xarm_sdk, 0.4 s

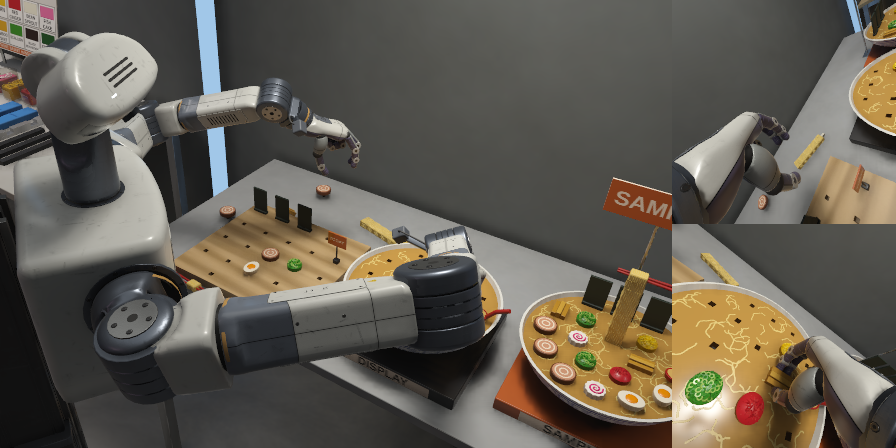R 649 -41 102, -2 3 -100, 86 52 -1, 22, tips 15 27 124, 24 64 125, 7 64 125, -10 43 56, -22 42 51. L 578 333 229, 21 -2 -98, -97 8 -21, 52, tips 15 -13 124, 24 -80 126, 6 -80 125, -10 -40 66, -22 -40 59. Base. Camera 44 -757 888, 36 74 -56, 91 -42 3
right.set_servo_cartesian([649.2, -41.5, 102.2, -179.7, -2.1, 121.0])
right.set_gripper_position(199)
right.move_thumb(15.3, 27.0, 124.2)
right.move_index(24.0, 64.4, 125.0)
right.move_middle(7.0, 64.5, 124.6)
right.move_ring(-10.3, 42.7, 56.2)
right.move_little(-21.9, 41.7, 50.6)
left.set_servo_cartesian([577.7, 333.1, 228.6, -167.7, -0.3, -94.9])
left.set_gripper_position(459)
left.move_thumb(15.2, -13.5, 124.4)
left.move_index(23.9, -80.4, 125.8)
left.move_middle(6.2, -80.1, 125.5)
left.move_ring(-9.8, -40.3, 66.1)
left.move_little(-21.8, -39.6, 59.3)
base.move(0.0, 0.0, 0.0)

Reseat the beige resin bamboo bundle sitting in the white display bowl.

right.set_servo_cartesian([649.0, -41.6, 102.2, -179.6, -2.1, 121.0])
right.set_gripper_position(66)
right.move_thumb(18.1, 49.2, 117.1)
right.move_index(22.5, 53.7, 122.2)
right.move_middle(6.3, 54.6, 120.8)
right.move_ring(-10.6, 42.2, 55.9)
right.move_little(-21.5, 41.7, 50.5)
left.set_servo_cartesian([578.6, 333.6, 228.6, -167.7, -0.3, -94.9])
left.set_gripper_position(463)
left.move_thumb(15.2, -13.6, 124.4)
left.move_index(23.8, -80.6, 125.8)
left.move_middle(6.2, -80.3, 125.5)
left.move_ring(-9.9, -40.1, 65.4)
left.move_little(-21.7, -39.6, 59.4)
